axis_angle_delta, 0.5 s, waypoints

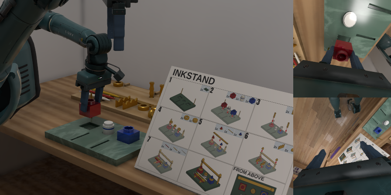R 332 -117 401, 0 0 -100, 0 100 0, 110. L 308 336 92, -12 13 -98, -75 -66 0, 48. Base. Camera 213 -1132 613, 17 93 -32, 98 -17 3

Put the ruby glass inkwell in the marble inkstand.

right position: 0.0 0.0 0.0
left position: 0.0 0.0 -2.9; rotation: -0.85 -0.39 -0.36 0.2; gripper: 3.8
base: 0.0 0.0 0.0
